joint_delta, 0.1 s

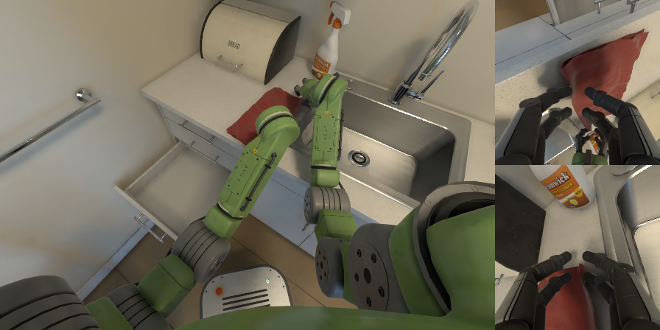R joints 15 10 40 74 157 87 -72, 713 -353 951, 76 -15 -63, -59 -58 -57, 15, tips 19 -16 147, 18 15 147, -18 17 147, -18 -18 147. L joints -47 3 58 65 19 -114 -78, 528 -168 945, 58 -16 -80, 77 45 46, 18, tips 18 18 147, 18 -16 146, -18 -16 146, -18 15 146. Torso joints 629. Camera 102 -14 1463, 53 -9 -84, -17 -98 0

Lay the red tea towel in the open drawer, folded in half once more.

R510491506509505508489502t500500500i500502500m500499500r500501500 L490491507505499492511499t500500500i500499500m500499500r500501500
